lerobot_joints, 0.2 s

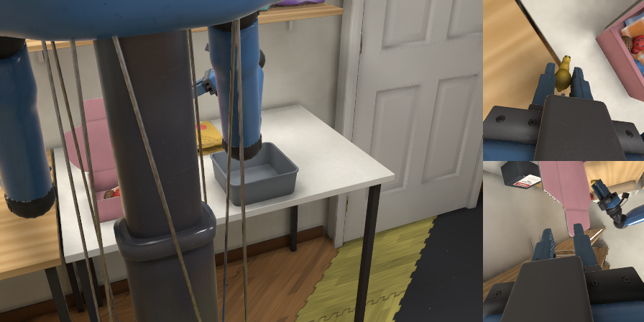R joints 28 10 108 68 -107 113, 507 -220 1075, 34 82 -45, -92 38 0, 29. L joints 15 4 102 27 -87 -55, 529 229 910, 39 -36 -85, -69 -73 0, 25. Torso joints 746. Base. Camera -826 118 1584, 82 -31 -48, -37 -93 -3
{"right_j1.pos": 28.1, "right_j2.pos": 10.2, "right_j3.pos": 107.8, "right_j4.pos": 68.1, "right_j5.pos": -106.8, "right_j6.pos": 113.3, "right_grip.pos": 31, "left_j1.pos": 14.7, "left_j2.pos": 3.6, "left_j3.pos": 101.9, "left_j4.pos": 26.8, "left_j5.pos": -87.5, "left_j6.pos": -54.9, "left_grip.pos": 26, "t1.pos": 745.6, "forward.pos": 0.0, "left.pos": 0.0, "turn_left.pos": 0.0}

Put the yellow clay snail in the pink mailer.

{"right_j1.pos": 28.1, "right_j2.pos": 10.3, "right_j3.pos": 107.7, "right_j4.pos": 68.1, "right_j5.pos": -106.8, "right_j6.pos": 113.3, "right_grip.pos": 31, "left_j1.pos": 13.6, "left_j2.pos": -1.4, "left_j3.pos": 109.0, "left_j4.pos": 23.0, "left_j5.pos": -87.1, "left_j6.pos": -46.9, "left_grip.pos": 23, "t1.pos": 745.6, "forward.pos": 0.1, "left.pos": -0.1, "turn_left.pos": 0.0}
